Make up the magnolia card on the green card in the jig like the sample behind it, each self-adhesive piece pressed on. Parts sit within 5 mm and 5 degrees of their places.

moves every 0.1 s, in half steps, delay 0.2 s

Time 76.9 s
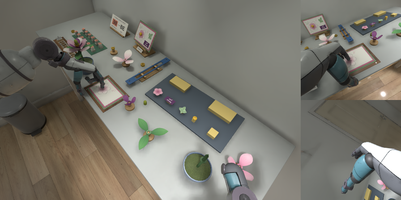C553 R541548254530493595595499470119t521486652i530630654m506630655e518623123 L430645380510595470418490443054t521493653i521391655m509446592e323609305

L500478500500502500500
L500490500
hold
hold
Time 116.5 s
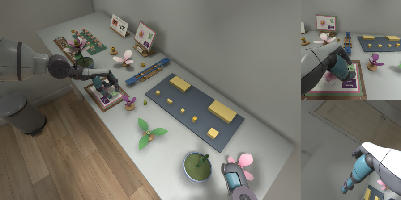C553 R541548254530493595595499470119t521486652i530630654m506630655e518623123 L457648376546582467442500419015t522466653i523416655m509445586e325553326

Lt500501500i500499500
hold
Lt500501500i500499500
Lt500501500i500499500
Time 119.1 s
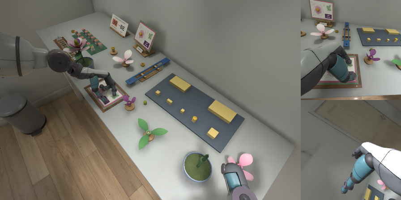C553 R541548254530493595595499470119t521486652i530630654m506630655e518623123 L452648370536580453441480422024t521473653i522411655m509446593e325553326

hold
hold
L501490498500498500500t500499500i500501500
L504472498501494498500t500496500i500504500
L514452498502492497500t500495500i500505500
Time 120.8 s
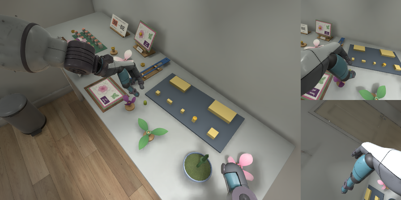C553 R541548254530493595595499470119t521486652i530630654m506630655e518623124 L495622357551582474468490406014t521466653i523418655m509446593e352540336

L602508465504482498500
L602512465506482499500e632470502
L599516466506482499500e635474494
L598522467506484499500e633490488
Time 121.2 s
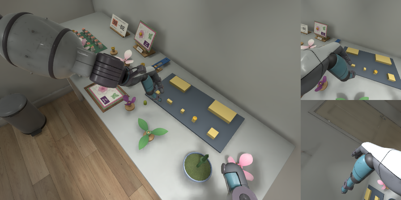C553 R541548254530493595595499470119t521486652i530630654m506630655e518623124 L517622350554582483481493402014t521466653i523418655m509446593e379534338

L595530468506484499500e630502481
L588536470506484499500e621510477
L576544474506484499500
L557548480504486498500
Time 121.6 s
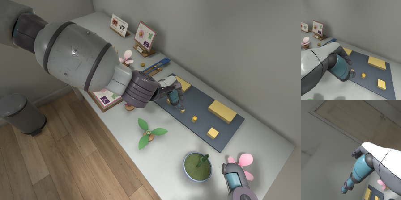C553 R541548254530493595595498470119t521486652i530630654m506630655e518623123 L538627343557582493492496400014t521466653i523418655m509446593e406534334

L541542485504490498500
L520536492503492500500
L508524496
L503510500501498498500
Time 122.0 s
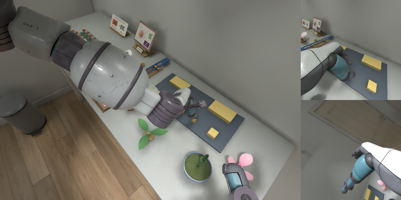C553 R541548254530493595595499470119t521486652i530630654m506630655e518623123 L550637340557582500501499400014t521466653i523418655m509446593e421539330

L500504500
hold
hold
L498508499
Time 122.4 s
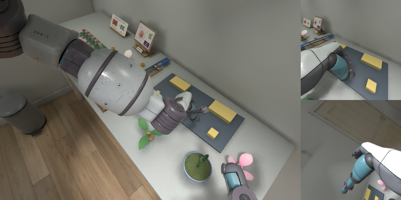C553 R541548254530493595595499470119t521486652i530630654m506630655e518623123 L551639340558581501503500400014t521466653i523418655m509446593e422540330

L498518499
L498524499
L500522500
L501516498
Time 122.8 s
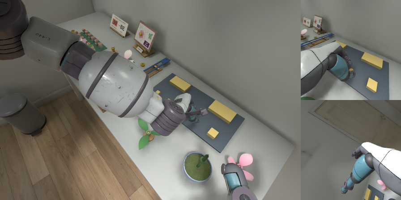C553 R541548254530493595595499470119t521486652i530630654m506630655e518623123 L550642339558582501503499400014t521466653i523418655m509446593e423542330

L501512498
L498508499
L498506499
L500502500
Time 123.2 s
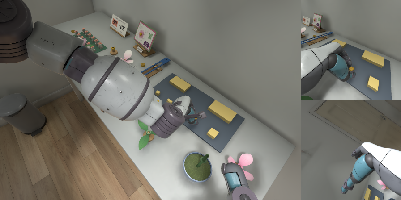C553 R541548254530493595595499470119t521486652i530630654m506630655e518623123 L550645339558582501503500400014t521466653i523418655m509446593e423543329

hold
Lt500498500i500502500
Lt500494500i500505500
hold
Lt500495500i501505500
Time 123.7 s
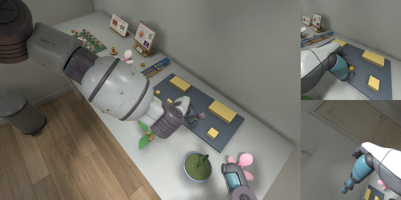C553 R541548254530493595595499470119t521486652i530630654m506630655e518623123 L550645339558582501503500400013t521465653i523419655m509446593e424544329

Lt500501500
Lt500498499i500503499m500500498
Li500502499m500500496
Lt500496499i500503499
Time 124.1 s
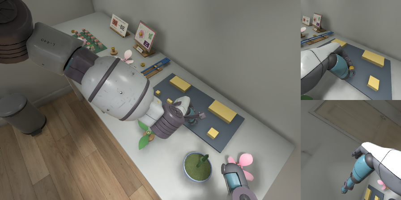C553 R541548254530493595595499470119t521486652i530630654m506630655e518623123 L550645339558582501503500400006t521462653i524424655m509446592e424544329

Lm500500496
Lm500500497
Lm500500497
hold
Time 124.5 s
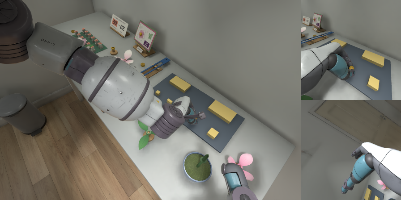C553 R541548254530493595595499470119t521486652i530630654m506630655e518623123 L550645339558582501503500400005t521461653i524425654m509445587e424544329

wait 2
L500498500
L500496500
L500494500
L500492500
L500488500
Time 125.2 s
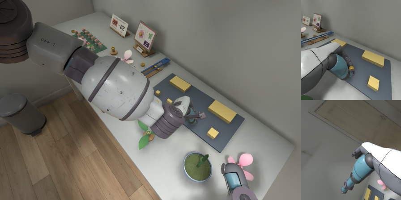C553 R541548254530493595595499470119t521486652i530630654m506630655e518623123 L550645339558582501503500400005t521460653i524425654m509445586e423543329

L500482500
L500476500
L496468502
L489462505
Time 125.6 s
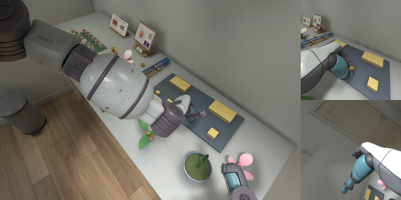C553 R541548254530493595595499470119t521486652i530630654m506630655e518623123 L550641339558582501503499400005t521460653i524425654m509445586e422541330

L471454513
L452448522
L432450529499502502500
L417458536
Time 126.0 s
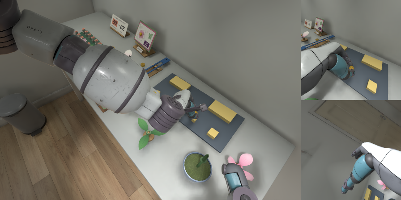C553 R541549254530493595595499470119t521486652i530630654m506630655e518623123 L546633341558581501503500400004t521460653i524425654m509445586e414536332

L408466542500502500500
L405474542500502500500
L403480541
L402486543499502502500
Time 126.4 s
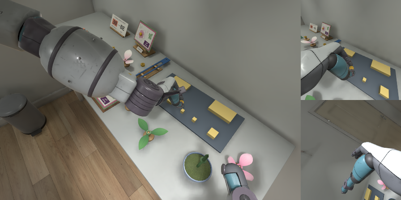C553 R541548254530493595595498470119t521486652i530630654m506630655e518623123 L528624349558582501502500400004t521460653i524425654m509445586e392533337

L402488543
L402492543500502500500
L402498543500502500500e380534492
L402502543500502500500
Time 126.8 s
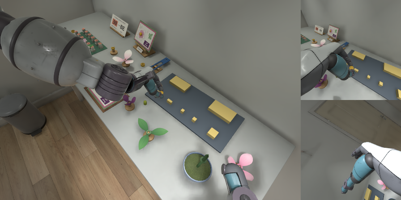C553 R541548254530493595595499470119t521486652i530630654m506630655e518623123 L507621357557582500501500400004t521460653i524425654m509445586e367535337

L402504543500502500500
L402504543
L402510540498502499500
L403512541
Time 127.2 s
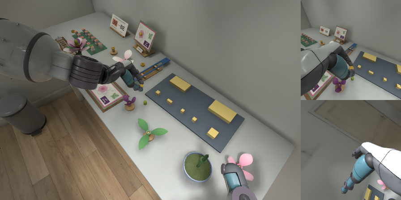C553 R541548254530493595595498470119t521486652i530630654m506630655e518623123 L486621367557582500499500400004t521460653i524425654m509445586e343544333

L404518544500502500500t501497500
L404522544500502500500
L405530542e417540454
L409534540501502498500e430530457
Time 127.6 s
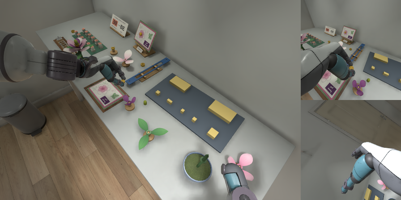C553 R541548254530493595595498470119t521486652i530630654m506630655e518623123 L465625375557582498498500400004t521460653i524425654m509445586e322555324

L415542535500502500500
L428546532
L446550523
L463548517500500500500
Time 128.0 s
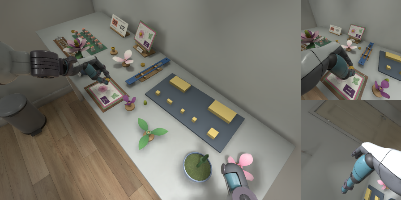C553 R541548254530493595595498470119t521486652i530630654m506630655e518623123 L446632383557582497496499400004t521460653i524425654m509445586e309560316

L479536509
L489526505
L497512500
hold
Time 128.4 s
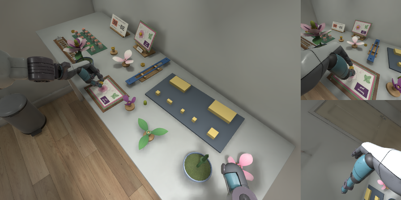C553 R541548254530493595595499470119t521486652i530630654m506630655e518623123 L439641387557582497496499400004t521460653i524425654m509445586e308562315

hold
L500506500
L500516503500502500500
L500520503
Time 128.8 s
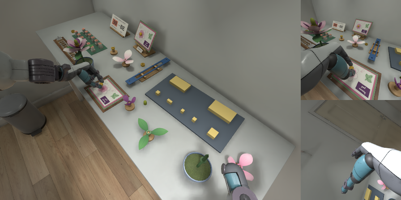C553 R541548254530493595595499470119t521486652i530630654m506630655e518623123 L439643386557582497496499400004t521460653i524425654m509445586e308562315

L499520502
L500516500
L500512500
L501506498
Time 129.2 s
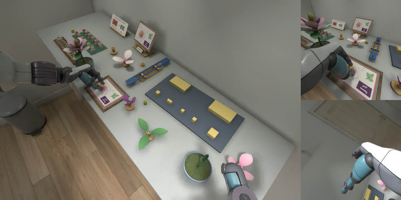C553 R541548254530493595595499470119t521486652i530630654m506630655e518623123 L439647387557582497495499400004t521460653i524425654m509445586e309562316

L500504500e505496504
L500502500t500499500i500501500e505496504
Lt500501500i500499500e503498502
hold
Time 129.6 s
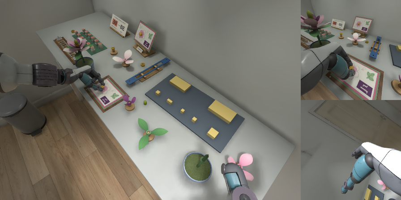C553 R541548254530493595595498470119t521486652i530630654m506630655e518623123 L439648387557582497495499400004t521460653i524425654m509445586e310561316

Lt500501500i500499500
Lt500501500i500499500
Lt500503500i499497500
Lt500505500i499495500m500500502
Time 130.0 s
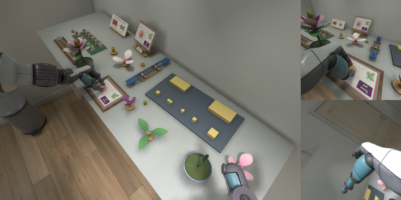C553 R541548254530493595595499470119t521486652i530630654m506630655e518623123 L439648387557582497495499400006t521461653i524424655m509445586e310561316

Lm500501504
Li499497500m500501504
Li500498500m500501504
Lm500500503
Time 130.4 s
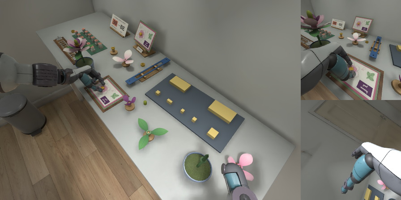C553 R541548254530493595595499470119t521486652i530630654m506630655e518623123 L439648387557582497495499400013t521466653i523419655m509446589e310561316

hold
Lm500499501
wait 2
L500480500489502502500
L498464499476502502500m500500501
L498468489469502505500e497488500
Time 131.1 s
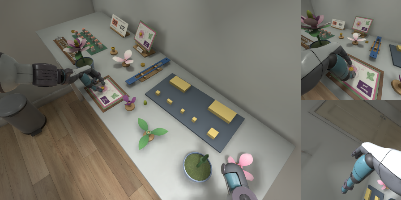C553 R541548254530493595595499470119t521486652i530630654m506630655e518623123 L439648387557582496495499400014t521466653i523418655m509446592e310560316

L497486480469504505500
L498502479476504502500
L500508483487502501500
L500512490494500501500
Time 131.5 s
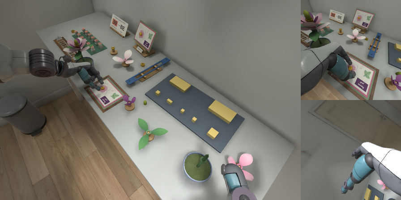C553 R541549254530493595595499470119t521486652i530630654m506630655e518624124 L438643383555581478493478403014t521466653i523418655m509446593e310559317

L500508497
L500506500
L500508500
hold
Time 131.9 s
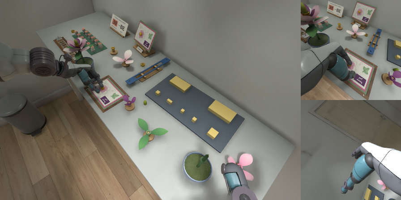C553 R541548254530493595595499470119t521486652i530630654m506630655e518624124 L438645381555580474493474404014t521466653i523418655m509446593e310558317

L500506500
hold
Li499499501
L500504500
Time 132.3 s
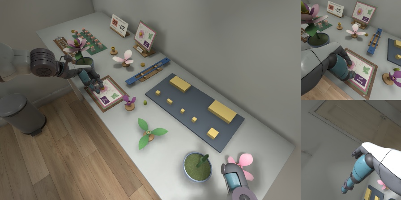C553 R541548254530493595595499470119t521486652i530630654m506630655e518624124 L438645381555580475493474404013t521466653i523419655m509446593e310558317

Li499498501
L500504500
L500494500
L498482499500500500500i499497500
L500466500t500504500i499495500
L498452499t500508500i499493500
L491440491t501510500i499491500
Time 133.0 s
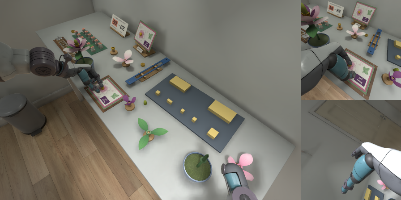C553 R541548254530493595595499470119t521486652i530630654m506630655e518624124 L438643381555580475493474404015t521466653i523417655m509446593e309559316

L480432483t500511500i499490500
L469418478t500511500i499489499e457514464
L466408475t500512500i500489500e458514462
L466406475t500512500i500489500e461512465
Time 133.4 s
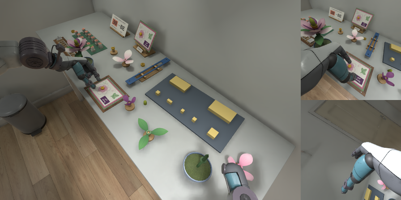C553 R541548254530493595595499470119t521486652i530630654m506630655e518623124 L435630379555580475493474404031t521478653i521406655m509446593e302562310

L470416476t500510500i500491500e470514470
L475430480e478512476
Re502496501 L481438486500502500500e481506481
L481460489e485500487
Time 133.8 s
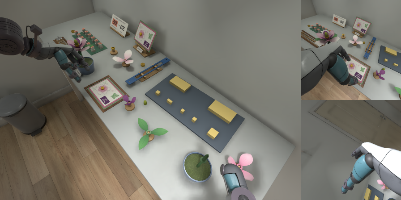C553 R541549254530493595595499470119t521486652i530630654m506630655e518623123 L428611374555580475494475403051t521491654i521393655m509446593e295565303

Re500508503 L487480488
Le498506496
L500494500
hold
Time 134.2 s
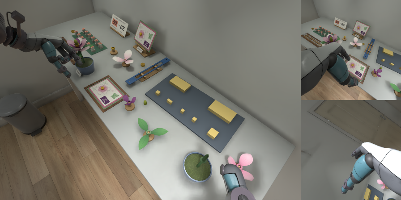C553 R541548254530493595595498470119t521486652i530630654m506630655e518623124 L425602371555580475493475403054t521493653i521392655m509446593e293565301

hold
hold
hold
hold
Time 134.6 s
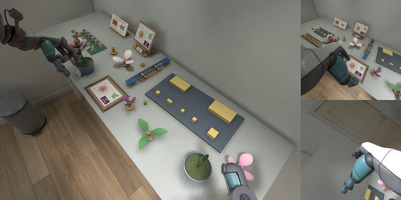C553 R541548254530493595595499470119t521486652i530630654m506630655e518623123 L425603371554580475493475404054t521493653i521392655m509446593e293566301

hold
hold
hold
hold
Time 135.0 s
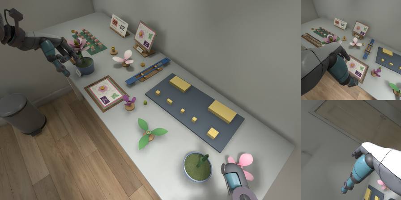C553 R541548254530493595595499470119t521486652i530630654m506630655e518623123 L425603371554580475493475404054t521493653i521392655m509446593e293566301

hold
hold
hold
hold
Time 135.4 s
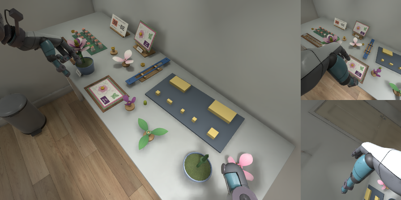C553 R541548254530493595595499470119t521486652i530630654m506630655e518623123 L425603371554580475493474404054t521493653i521392655m509446593e293566301

done
